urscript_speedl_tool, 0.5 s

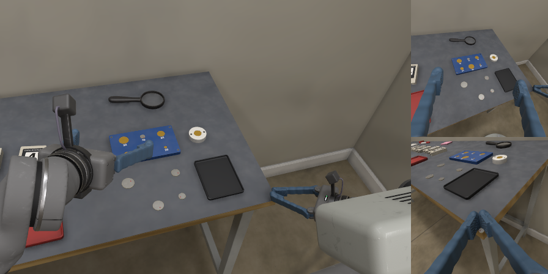R 278 836 574, -83 37 41, 45 0 90, 0. L -124 510 439, 15 56 81, 99 -5 -15, 124. Camera 854, 7 73 68, 100 -10 0

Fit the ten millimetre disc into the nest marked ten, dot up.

speedl(in_tool([0.006, 0.000, -0.001, 0.00, 0.00, 0.00]), a=5) # right
rq_move(222) # right
speedl(in_tool([0.000, 0.000, 0.000, 0.00, 0.00, 0.00]), a=5) # left
rq_move(0) # left
